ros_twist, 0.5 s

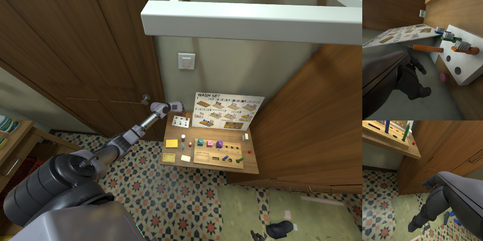R 270 -330 83, 0 0 -100, 100 0 0, 96, tips 15 -12 123, 26 105 124, 5 106 125, -16 106 122, -40 102 103. L 593 452 86, 61 33 -72, -58 80 -13, 23, tips 15 -20 124, 23 -72 126, 5 -43 75, -11 -40 67, -27 -37 59. Base. Head 45 60. Camera 207 48 856, 35 36 -87, 71 -70 0

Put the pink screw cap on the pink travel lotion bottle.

right_twist: {linear: {x: 0.000, y: 0.000, z: 0.000}, angular: {x: 0.00, y: 0.00, z: 0.00}}
right_gripper: {position: 0.096}
right_thumb: {thumb_x: 0.000, thumb_y: 0.000, thumb_z: 0.000}
right_index: {index_x: 0.000, index_y: 0.000, index_z: 0.000}
right_middle: {middle_x: 0.000, middle_y: 0.000, middle_z: 0.000}
right_ring: {ring_x: 0.000, ring_y: 0.000, ring_z: 0.000}
right_little: {little_x: 0.000, little_y: 0.000, little_z: 0.000}
left_twist: {linear: {x: 0.012, y: -0.004, z: -0.058}, angular: {x: 0.01, y: -0.01, z: 0.00}}
left_gripper: {position: 0.023}
left_thumb: {thumb_x: 0.000, thumb_y: 0.000, thumb_z: 0.000}
left_index: {index_x: 0.000, index_y: 0.000, index_z: 0.000}
left_middle: {middle_x: 0.000, middle_y: 0.000, middle_z: 0.000}
left_ring: {ring_x: 0.000, ring_y: 0.000, ring_z: 0.000}
left_little: {little_x: 0.000, little_y: 0.000, little_z: 0.000}
cmd_vel: {linear: {x: 0.000, y: 0.000}, angular: {z: 0.000}}
head: {pan: 0.00, tilt: 0.00}
